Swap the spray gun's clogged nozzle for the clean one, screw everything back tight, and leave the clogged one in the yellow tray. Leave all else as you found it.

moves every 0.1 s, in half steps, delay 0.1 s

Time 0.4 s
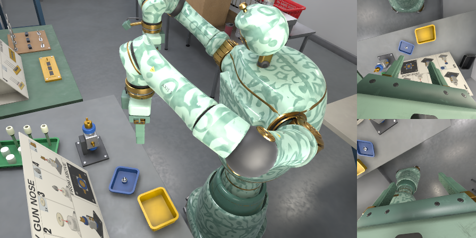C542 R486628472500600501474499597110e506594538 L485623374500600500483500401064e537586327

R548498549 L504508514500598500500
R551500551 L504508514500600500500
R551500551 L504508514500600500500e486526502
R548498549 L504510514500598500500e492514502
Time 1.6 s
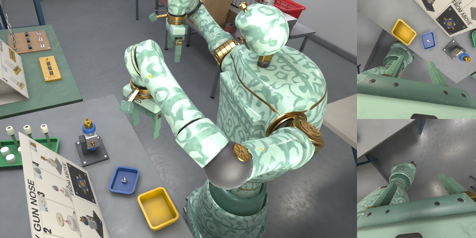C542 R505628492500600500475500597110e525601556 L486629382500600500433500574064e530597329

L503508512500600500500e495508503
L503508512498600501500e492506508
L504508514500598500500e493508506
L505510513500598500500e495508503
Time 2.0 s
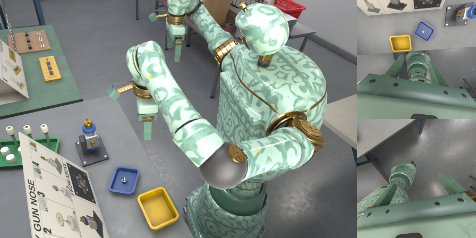C542 R505628492500600500474500597110e525601556 L487631385500600500501500600064e528599330

L505510511500600500500e495508503
L503508512500600500500e497504503
L504506514500598500500e492508508
L504506514500598500500e493510506
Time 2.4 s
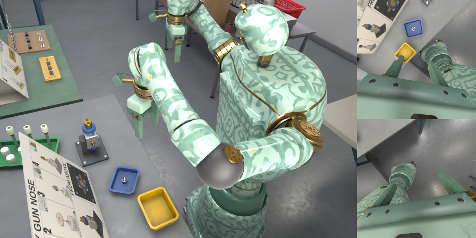C542 R505628492500600500474500597110e525601555 L488633388500600500568500573064e527600331

L503508512500600500500e493516504
L503510512500600500500
L503508512500594500500
L503508512500586500500
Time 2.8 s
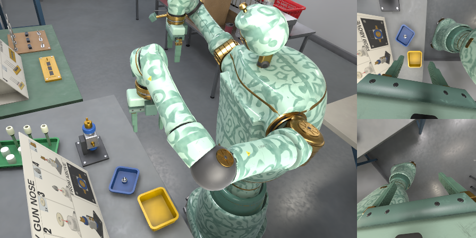C542 R505628492500600500475500597110e525601555 L488635390500600500600500507064e524606333

L504506507500560500500
L503502503500528500500
hold
hold
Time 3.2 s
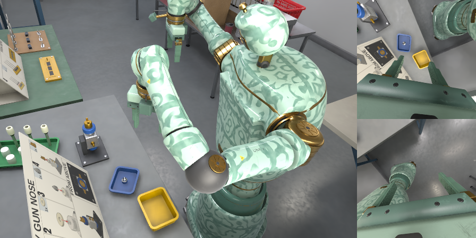C542 R505628492500600500475500597110e525601555 L488636391500600500598500479064e523609334

hold
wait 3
B500499501
B502495504
R502498501 B506488509
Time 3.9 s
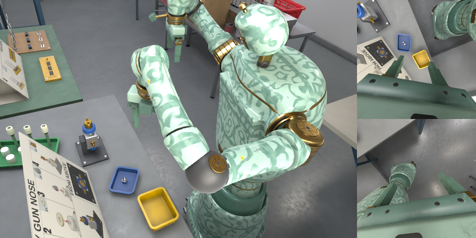C542 R504627492500600500474500597110e524601556 L488635391500600500598500480064e523609334

B510479515
B513471522
B517464527
B520457532
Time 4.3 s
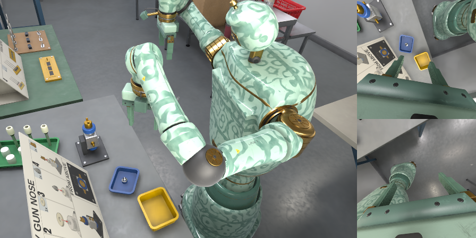C542 R493627497500600500468500595110e508601561 L483635395500600500599500486064e521609340

B523451537
B525447540
B527443542
B528442544
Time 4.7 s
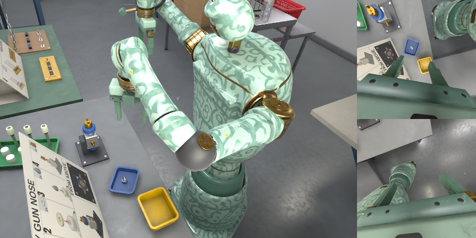C542 R469627503500600500457500590110e478601569 L472636401500600500600500498064e516609351

B529441545
B529441544
B527443542
R502500499 B526446541
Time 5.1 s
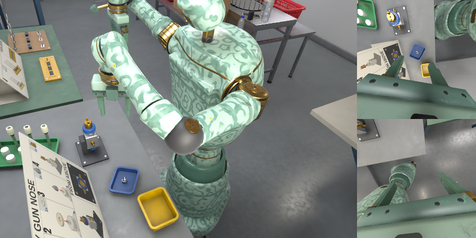C542 R443628506500600500446500584110e443601573 L458636406500600500599500511064e509609362

B524450538
B521455533
B518461528
B514468524
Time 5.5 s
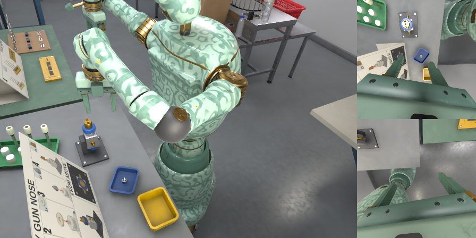C542 R422628507500600500437500578110e415601573 L448636408500600500598500521064e503609370

B510477518
B507485511
B503493505
hold
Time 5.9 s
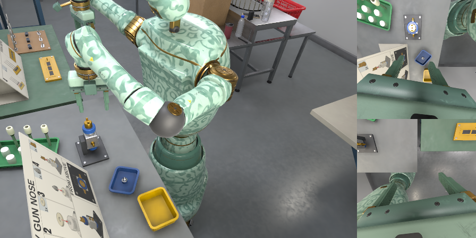C542 R414628506500600500434500575110e405601572 L444636409500600500597500525064e501609372

hold
hold
hold
L492506510500504500500
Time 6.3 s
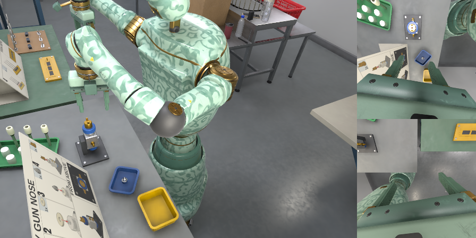C542 R415628506500600500434500575110e405601572 L444636409500600500597500525064e501609372

L487516520500506500500
L478526533500510500500
L469532541500514500500
L468534544500516500500
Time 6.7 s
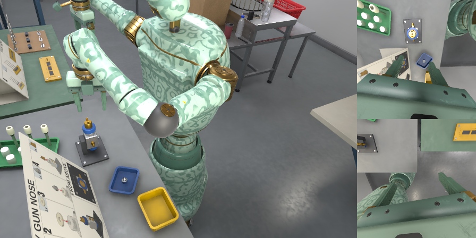C542 R415628506500600500434500575110e405601572 L440641415500600500598500518064e495614376

L469532541500514500500
L476526535501512502500
L482520527501510502500
L488514518
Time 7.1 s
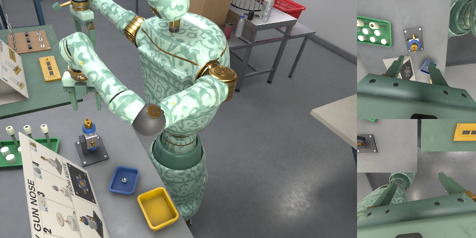C542 R415628506500600500434500575110e405601572 L434647423500600500600500508064e488620382

L492508510500504500500
L496504507
hold
hold
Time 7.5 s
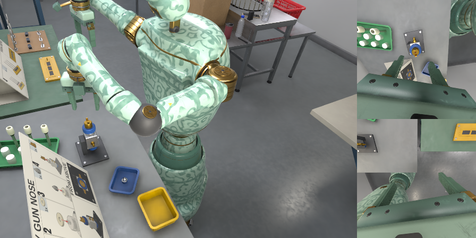C542 R415628506500600500434500575110e405601572 L433648424500600500600500507064e486621384

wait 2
L500516500
L498536501
L496556501
L497568503
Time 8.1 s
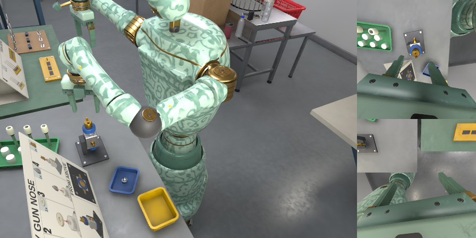C542 R415628506500600500434500575110e405601572 L432653424500600500600500507064e486627384

L499568502
L501560502e505564511
L500546500
L500534500
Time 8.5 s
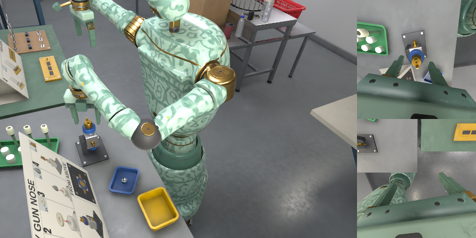C542 R415628506500600500434500575110e405601572 L432667424500600500600500507064e487640386

L502524499
L502516501
hold
hold
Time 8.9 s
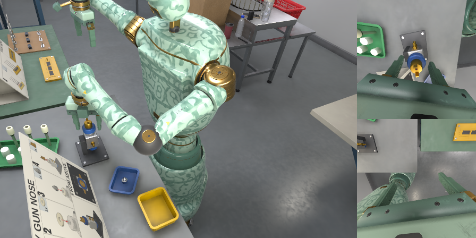C542 R415628506500600500434500575110e405601572 L432672424500600500600500507064e488644387

L500498500498500501460
L500500500500500500460
L500500500500500500460
L502500499500500500490
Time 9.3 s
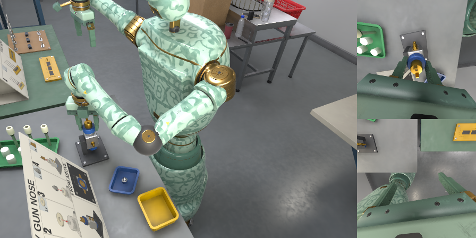C542 R415628506500600500434500575110e405601572 L432672424500600500600500506045e488644387

L502500499500500500490
L502500499500500500490
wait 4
L502500499500454500500
L502500499500408500500
L502500499500388500500
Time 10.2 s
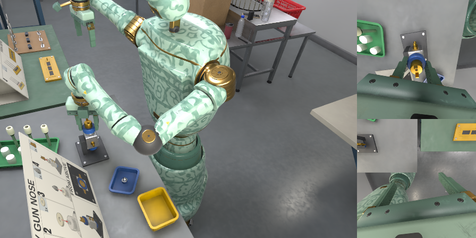C542 R415628506500600500434500575110e405601572 L432672424500600500596500528045e488641385

L502500499500386500500e504464484
L502498499500386500500
L502498499500388500500
L502498499500388500500
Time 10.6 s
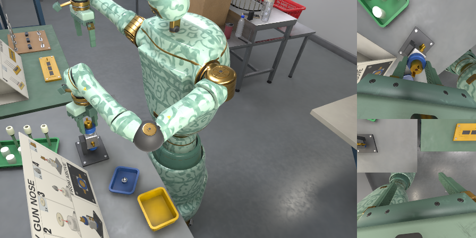C542 R415628506500600500434500575110e405601572 L432672424500600500543500590045e489632382

L502498501500388500500e502464491
L502498501500388500500
L502498501500390500500
L502498501500390500500
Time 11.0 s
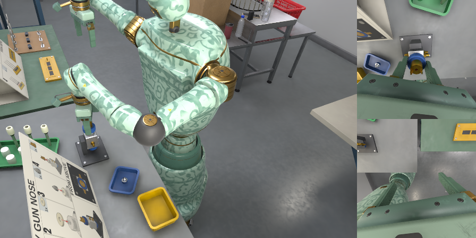C542 R415628506500600500434500575110e405601572 L432672424500600500462500593045e489624381

L502498501500390500500
L502498501500390500500
L501498502500390500500
L501498502500388500500
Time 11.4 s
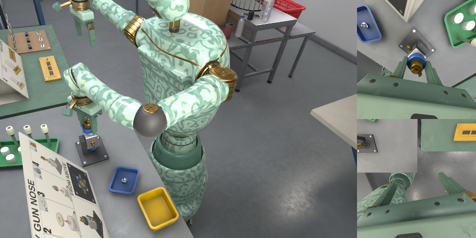C542 R415628506500600500434500575110e405601572 L432672424500600500406500535045e490615381

L501498502500390500500
L501498502500390500500
L501498502500390500500
L501498502500390500500
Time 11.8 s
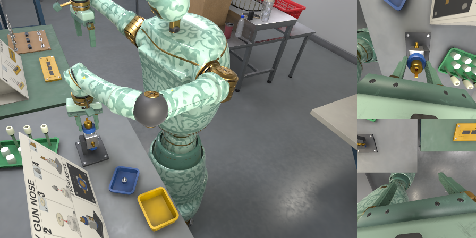C542 R415628506500600500434500575110e405601572 L432672424500600500411500454045e490606382

L501498504500390500500
L501498504500390500500
L501498504500390500500
L501498504500390500500
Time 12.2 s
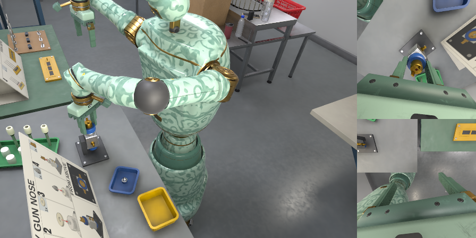C542 R415628506500600500434500575110e405601572 L432672424500600500474500403045e490597386

L501498504500390500500
L501498504500390500500
L501498504500390500500
L501498504500390500500e501474518
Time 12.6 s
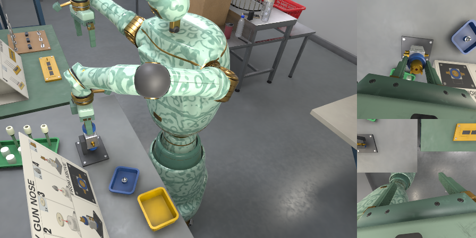C542 R415628506500600500434500575110e405601572 L432672424500600500554500416045e490589391

L501498504500390500500e500492506
L501498504500390500500e499496504
L501498504500390500500e499486513
L501498504500390500500
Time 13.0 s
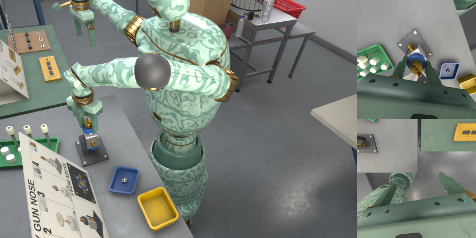C542 R415628506500600500434500575110e405601572 L431672424500600500599500483045e490586393

L501498504500398500500
L501498504500436500500
hold
hold
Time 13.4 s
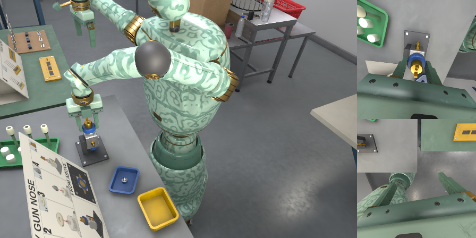C542 R415628506500600500434500575110e405601572 L431672424500600500591500542045e489582398

hold
L501498504500502500511
hold
hold
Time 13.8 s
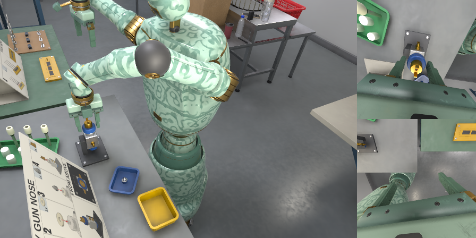C542 R415628506500600500434500575110e405601572 L431672424500600500591500542056e489582398

hold
L502500499500524500500
L502500499500566500500
L500498500500594500500
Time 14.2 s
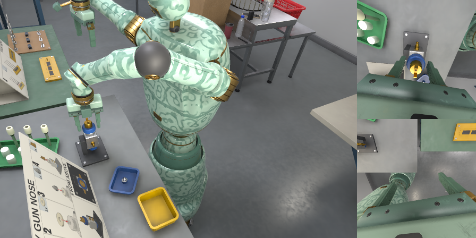C542 R415628506500600500434500575110e405601572 L432672424500600500598500520056e490584395

L500498500500604500500
L500500500500604500500
L502500499500604500500
L502500499500604500500
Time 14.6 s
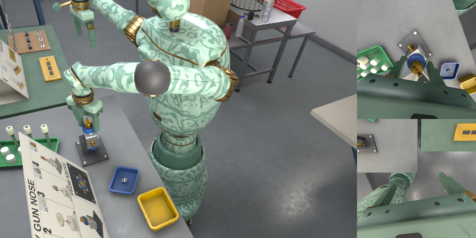C542 R415628506500600500434500575110e405601572 L432672424500600500583500445056e490593388

L502500499498604501500
L500500500498604501500
L500500500500604500500
L501500502499604498500
